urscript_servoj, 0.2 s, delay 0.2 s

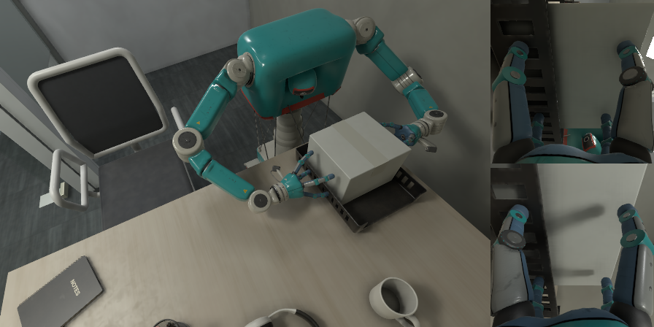R joints 56 67 -67 89 2 59 112, 482 -185 95, -1 100 0, 70 0 71, 126, tips 0 -72 124, 73 0 123, 0 73 123, -72 0 123. L joints 38 40 -30 92 -46 55 -34, 486 87 86, 1 -100 0, 70 0 71, 126, tips 0 73 123, 72 0 124, 0 -72 123, -73 0 123. Torso joints 286. Camera 821 -519 753, -59 17 -79, 41 90 -11
servoj([0.9761, 1.1745, -1.1652, 1.5528, 0.0390, 1.0228, 1.9514]) # right
rq_move(0) # right
set_thumb([0.000, -0.072, 0.124]) # right
set_index([0.073, 0.000, 0.123]) # right
set_middle([0.000, 0.073, 0.123]) # right
set_ring([-0.072, 0.000, 0.123]) # right
servoj([0.6680, 0.6996, -0.5247, 1.5999, -0.8101, 0.9555, -0.5947]) # left
rq_move(0) # left
set_thumb([0.000, 0.073, 0.123]) # left
set_index([0.072, 0.000, 0.124]) # left
set_middle([0.000, -0.072, 0.123]) # left
set_ring([-0.073, 0.000, 0.123]) # left
set_torso([0.286])

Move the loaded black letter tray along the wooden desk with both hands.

servoj([0.9594, 1.1409, -1.1557, 1.5475, 0.0554, 1.0237, 1.9274]) # right
rq_move(23) # right
set_thumb([0.000, -0.064, 0.127]) # right
set_ring([-0.059, 0.000, 0.128]) # right
servoj([0.6587, 0.6669, -0.5265, 1.5921, -0.8034, 0.9460, -0.6135]) # left
rq_move(26) # left
set_index([0.060, 0.000, 0.128]) # left
set_middle([0.000, -0.054, 0.128]) # left
